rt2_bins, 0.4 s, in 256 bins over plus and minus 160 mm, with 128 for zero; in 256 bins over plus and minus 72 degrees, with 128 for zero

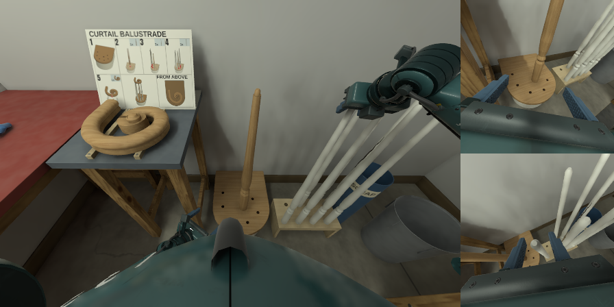R 521 -346 793, 67 -17 -72, -25 -97 0, 46. L 386 93 360, 72 -50 -48, -57 -82 -1, 110. Base. Head 0 46. Camera 110 0 1037, 70 0 -72, 0 -100 0

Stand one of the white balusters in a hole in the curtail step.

0 128 128 113 128 128 128 149 128 128 128 128 128 128 0 128 128 128 128 128
